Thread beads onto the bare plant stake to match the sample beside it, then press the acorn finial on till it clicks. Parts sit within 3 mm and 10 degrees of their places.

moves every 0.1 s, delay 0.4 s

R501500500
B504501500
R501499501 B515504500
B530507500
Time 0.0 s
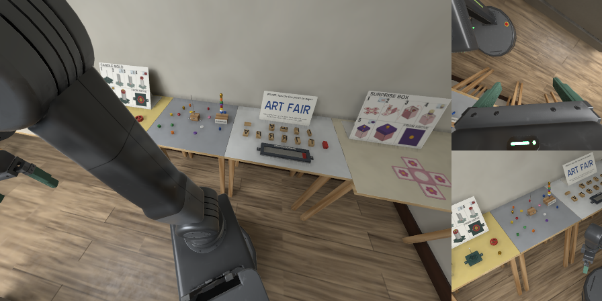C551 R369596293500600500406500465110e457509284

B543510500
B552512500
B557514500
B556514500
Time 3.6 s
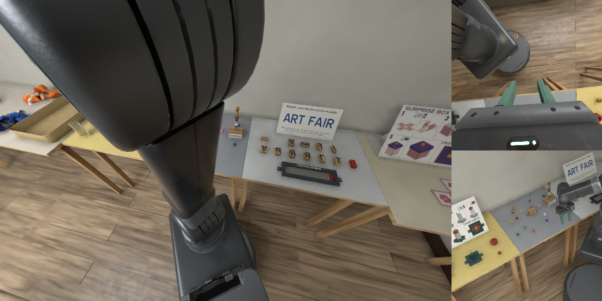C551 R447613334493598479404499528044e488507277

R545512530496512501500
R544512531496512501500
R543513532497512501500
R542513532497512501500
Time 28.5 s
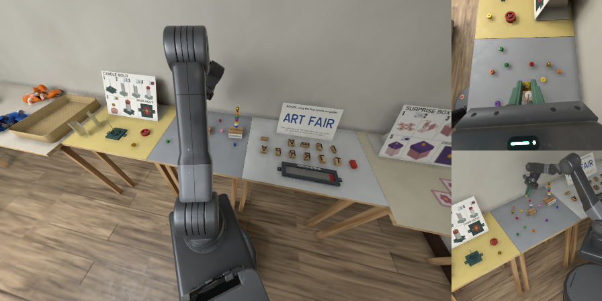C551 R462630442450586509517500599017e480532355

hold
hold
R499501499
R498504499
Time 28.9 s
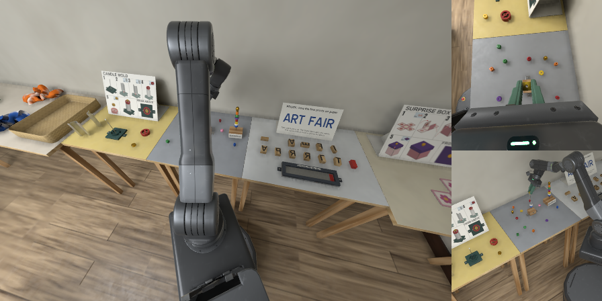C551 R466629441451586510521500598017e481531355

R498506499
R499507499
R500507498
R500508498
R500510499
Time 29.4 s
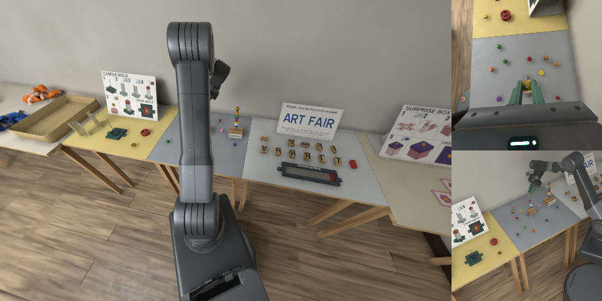C551 R466630441451586510521500598017e481532355

R499514499
R499521499
R499527499
R500533499
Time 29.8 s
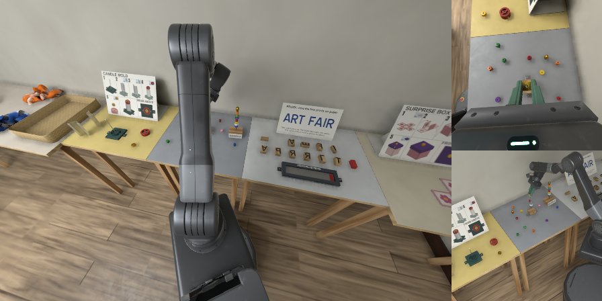C551 R466634441451586510520500598017e481533357

R500534499
R500529499
R500521498
R500513498
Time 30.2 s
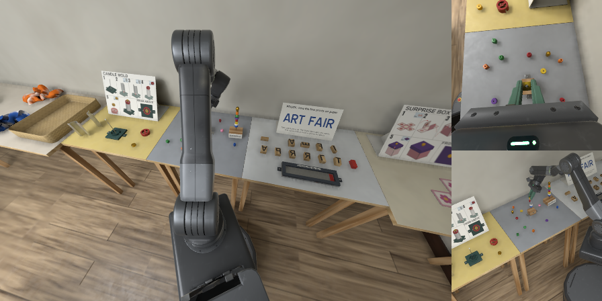C551 R466648441451586510520500598017e481538362

R500506499500500499527
R499502499
R499500499500500500500
hold
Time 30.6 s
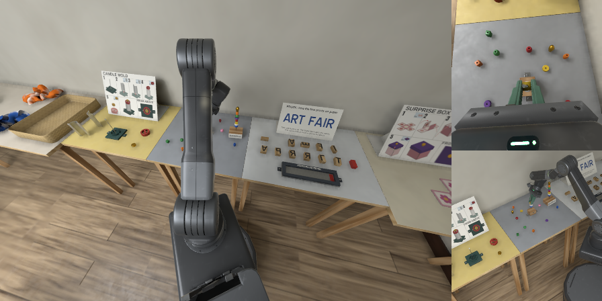C551 R466656441451586510520500598017e481542366

hold
hold
hold
hold
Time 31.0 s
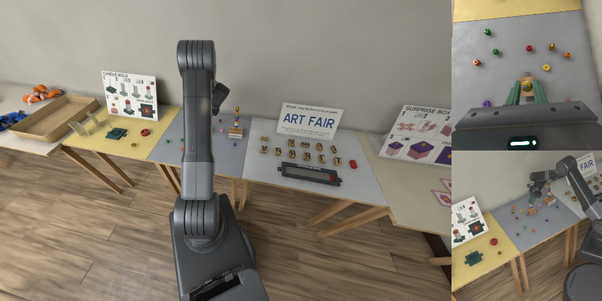C551 R466657441451587510520500598044e481543366

R508497499
R517495500
R525496507500499500500
R528501515
R526510526500499500500
R521517533500498500500
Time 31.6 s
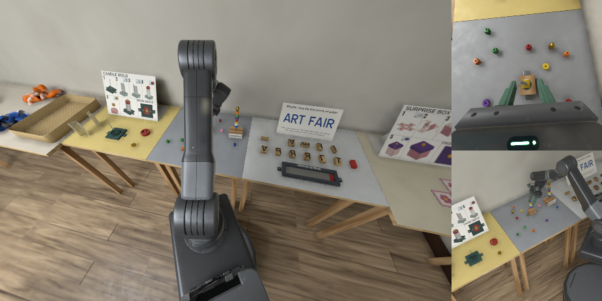C551 R469656442451587510521500598044e483543366

R517521537
R515523536501499500500
R514522532
R513520527501499500500
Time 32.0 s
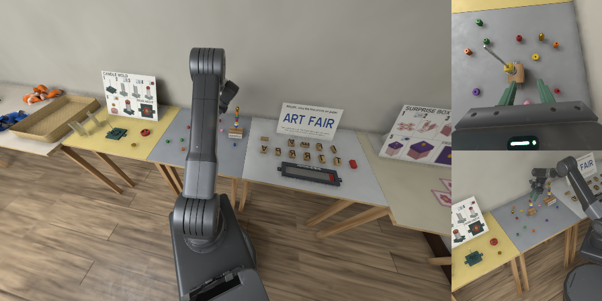C551 R480659452451587509518501598044e489553374

R510514519
R507509512
R504503506
R501501501
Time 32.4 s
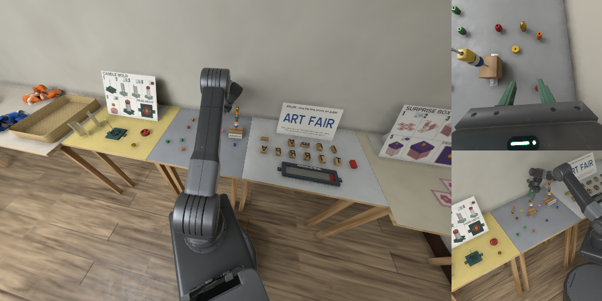C551 R486669466450586508516500599044e492571383

hold
hold
hold
hold
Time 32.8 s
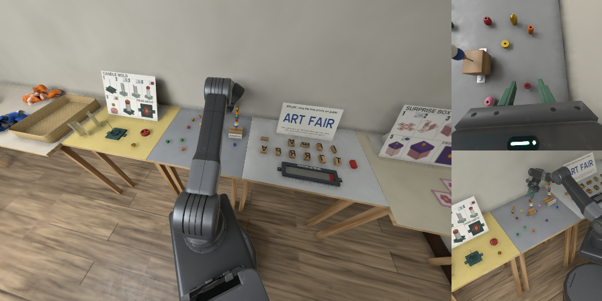C551 R488672470450586508516500599044e493577385

R499504498
R499511498
R499517499
R499518499
R499515499
R499511498
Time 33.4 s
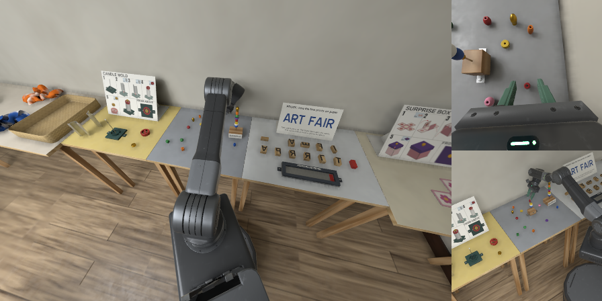C551 R488673470450586508516500599044e493578386

hold
hold
hold
R500499499500500500460
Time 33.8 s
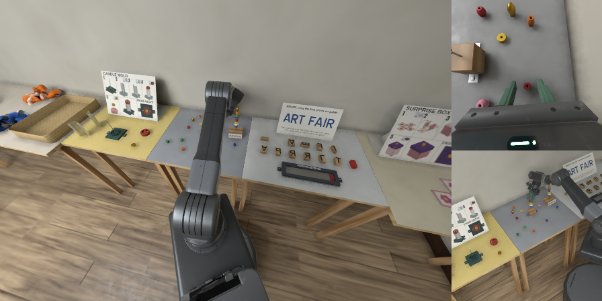C551 R488681470450586508516500599044e493582387

R500499499500500500460
R500499499500500500460
R499499499
hold
R499499499500500500477
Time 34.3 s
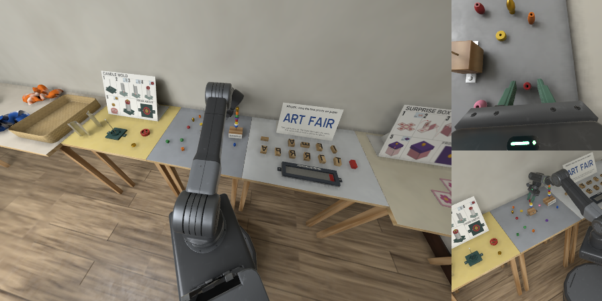C551 R488682470450586508516500599044e494582387

hold
hold
hold
hold
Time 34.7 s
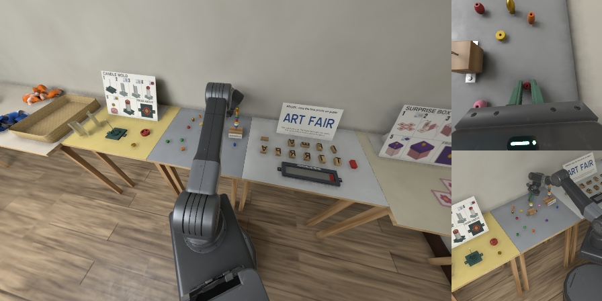C551 R488682470450586508516500599016e493582387

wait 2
R499488498
R498476496
R494462492
R490455488
R487450484
R485450480
R483450477
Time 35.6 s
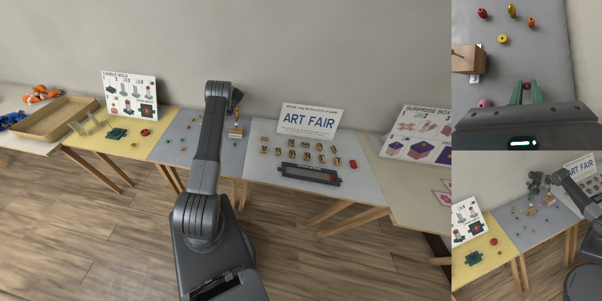C551 R487675469450586508516500599016e493575385

R482451476
R480454474
R478457471
R477463469
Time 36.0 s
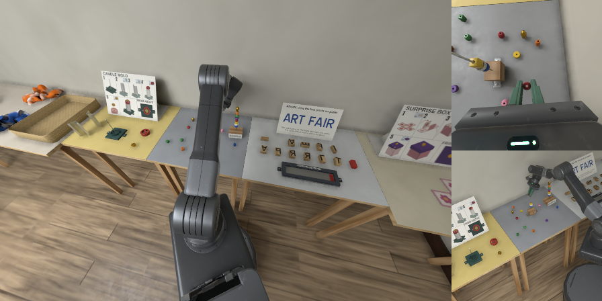C551 R482654462450586509517500599016e489556376

R477470469
R480481474
R486489482
R492496490
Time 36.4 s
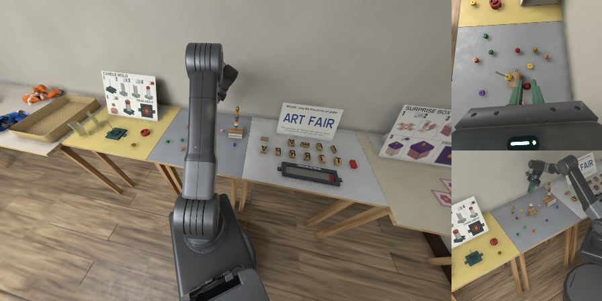C551 R474636451450586509517500599016e484539363

R497498496
R500499499
hold
hold
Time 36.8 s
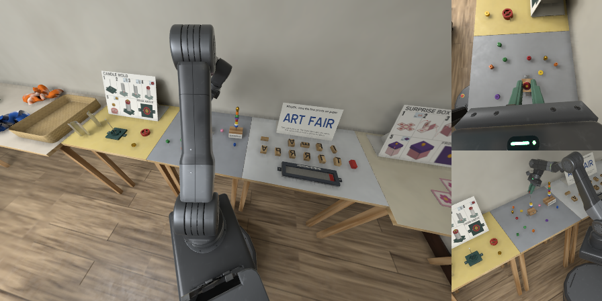C551 R466628442450586508516500599016e481532356

R499501499
R499504499
R499506499
R499507499
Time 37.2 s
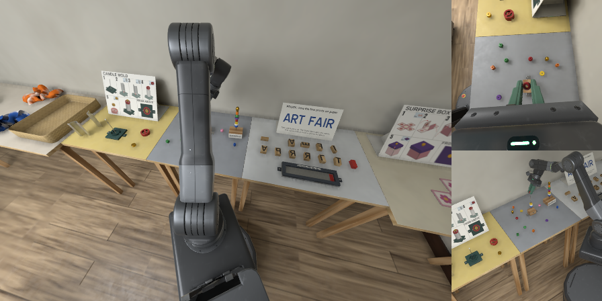C551 R466628441450586508516500599016e481532355

R500508499
R500508499
R500509499
R500511499
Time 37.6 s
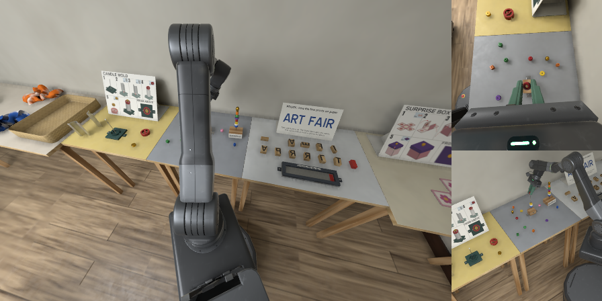C551 R466631441450586508516500599016e481533357

R500517499
R499522499
R499526499
R500527499
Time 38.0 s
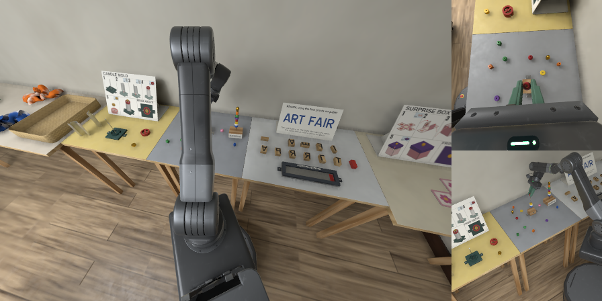C551 R466635441450586508516500599016e481535358

R500524499
R500517499
R500510499
R500505499500500499528
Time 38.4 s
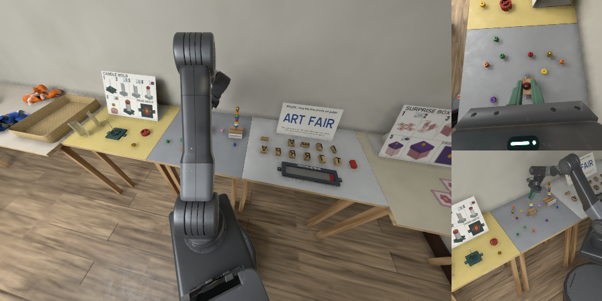C551 R466646441450586508516500599016e481539363

hold
hold
hold
hold
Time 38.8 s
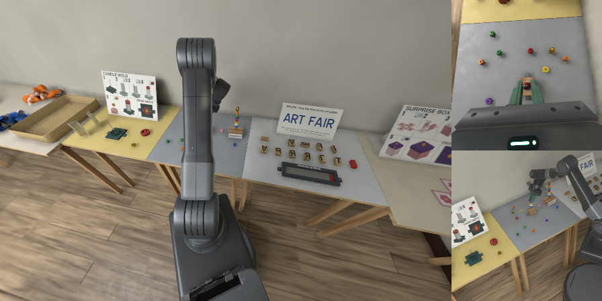C551 R466652441451587508516500599016e481541365

hold
hold
hold
R508501496
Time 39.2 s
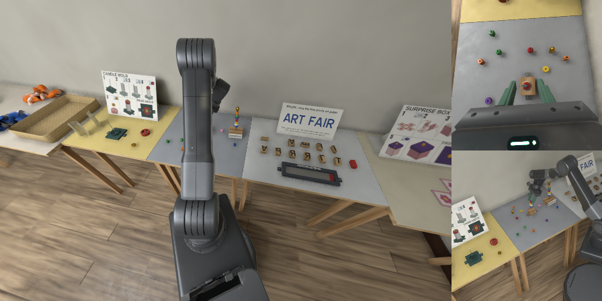C551 R466652441451587508516500599044e481542365

R518502492
R523506481
R520510469
R511515460
R502519455
R495522453
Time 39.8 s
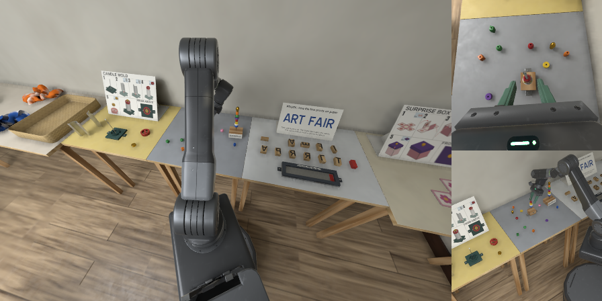C551 R472654438451587508516500599044e484541364

R491523454500500500500
R489523458
R491521463
R493516472
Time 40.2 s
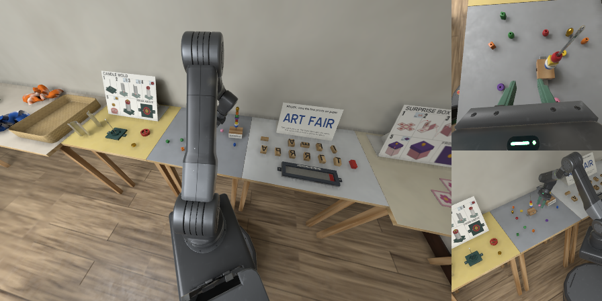C551 R475662420451587508516500599044e486536360

R496510480
R498505489
hold
hold
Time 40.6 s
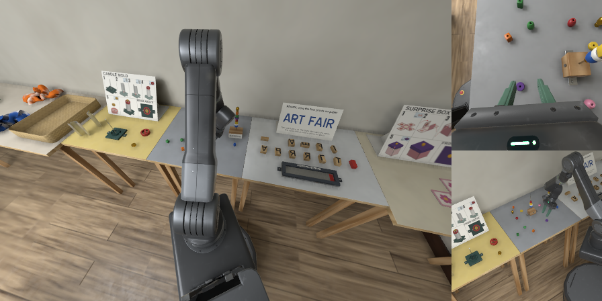C551 R471671404451587508516500599044e485536360

hold
R499504499
R499511499
R498517499
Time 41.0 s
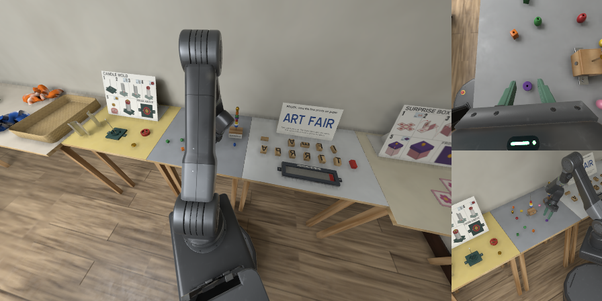C551 R471672402451587508516500599044e485536360

R499519499
R499515499
R500511498
hold
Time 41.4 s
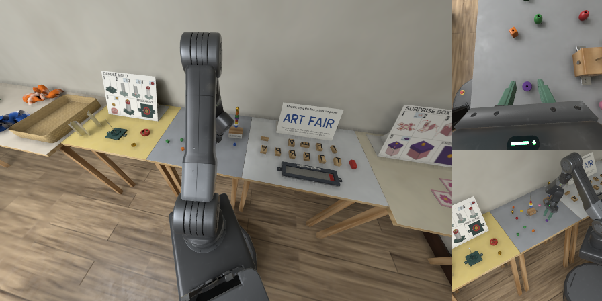C551 R470676402451587508516500599044e486539363

R500501499
hold
R499500499500500500460
R500500499500500500460
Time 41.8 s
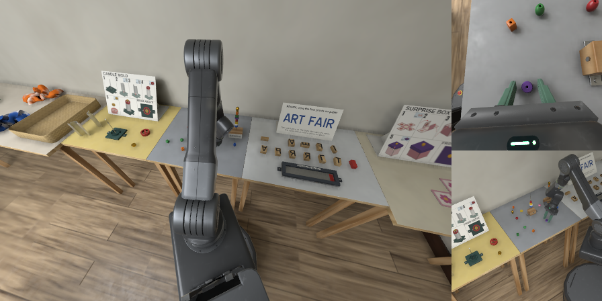C551 R470682402451587508516500599044e486543366

R500499499500500500460
R500499499500500500460
hold
hold
hold
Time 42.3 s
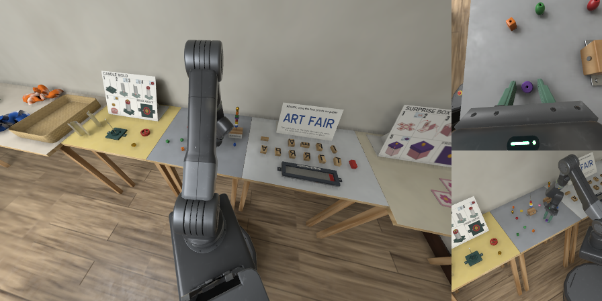C551 R470682402451587508516500599030e486543366

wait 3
R500490501
R500479503501501500500
R501469507501502500500
R503462512500502500500
R504457518500502500500
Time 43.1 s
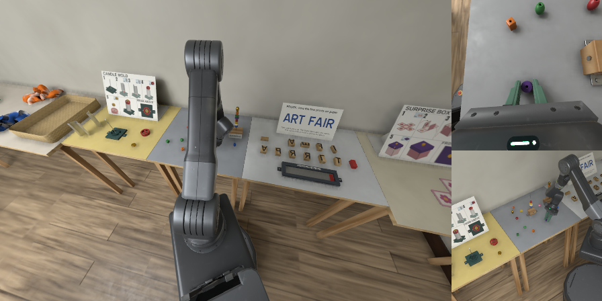C551 R470681402451587508516500599025e486542365

R504456522500502500500
R503457525500503500500
R502458527500503500500
R501459528500502500500
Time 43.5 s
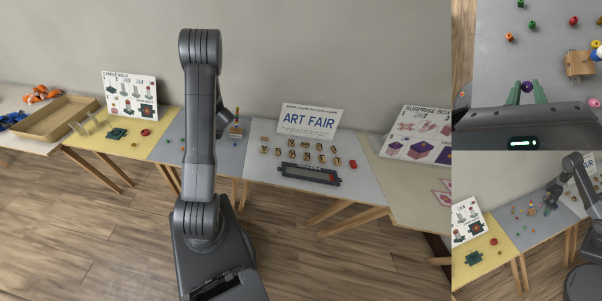C551 R471665408451586510519500598025e485533357

R499460529500502500500
R496462531500503500500
R492465533501503500500
R489471533501503500500
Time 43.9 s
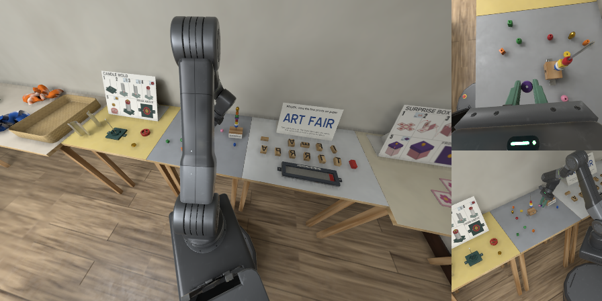C551 R473647420451587511523500597025e484528351

R487478531500503500500
R488485524
R491492515
R495496507
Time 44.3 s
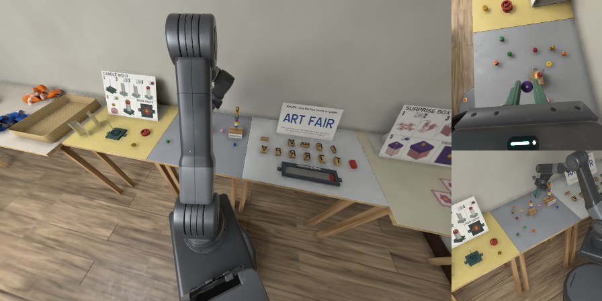C551 R470633434452587513527500596025e482528351

hold
hold
hold
hold
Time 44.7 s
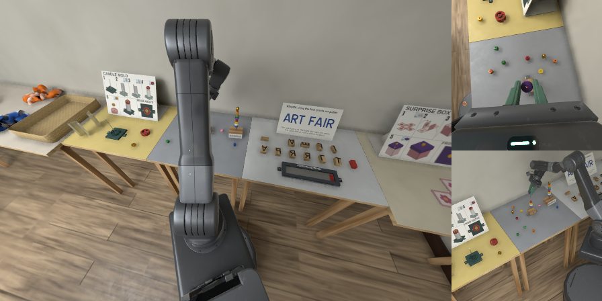C551 R466629441452587514528500596025e480530353

R499502499
R499504498
R499506498
R499507499
R499507499
R499507499501501500500
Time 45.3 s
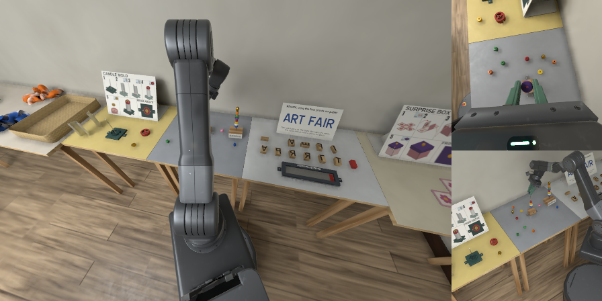C551 R466630441452587514528500596025e480531354

R500509499
R500513498500500500500
R500519499
R499523499
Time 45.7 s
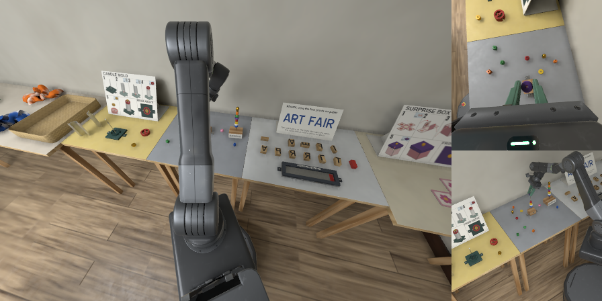C551 R465633441452587514528500596025e480532355

R499522499
R500517499
R500511498
R500505499500500500520
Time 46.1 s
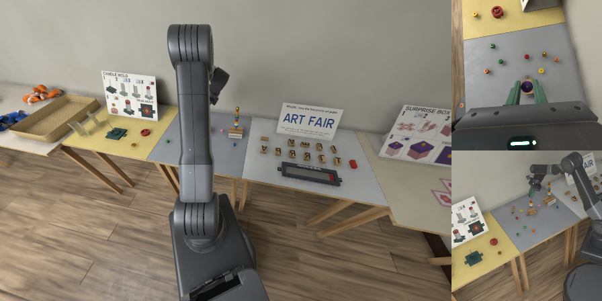C551 R465640441452587514529500596025e480535358

hold
R500500499
hold
hold
